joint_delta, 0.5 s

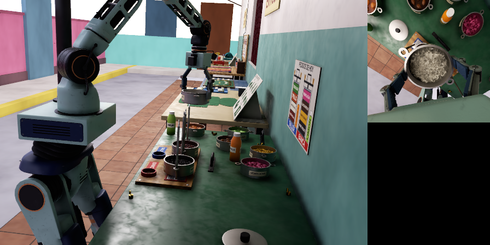R joints -42 34 14 86 -9 61 0, 368 427 298, 0 -1 -100, 84 -54 0, 122. Torso joints 422. Base. Camera 492 -1027 548, -11 96 -25, 99 13 5

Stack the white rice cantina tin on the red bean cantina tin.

R459488491522509484600490
